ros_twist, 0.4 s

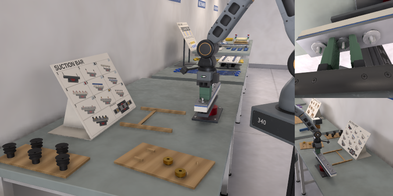R 255 -274 125, 0 0 -100, -77 -64 0, 21. Base. Camera 927 611 416, -41 -87 -27, -91 42 0

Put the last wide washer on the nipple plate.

twist: {linear: {x: 0.000, y: 0.000, z: -0.006}, angular: {x: 0.00, y: 0.00, z: 0.00}}
gripper: {position: 0.036}
cmd_vel: {linear: {x: 0.000, y: 0.000}, angular: {z: 0.000}}
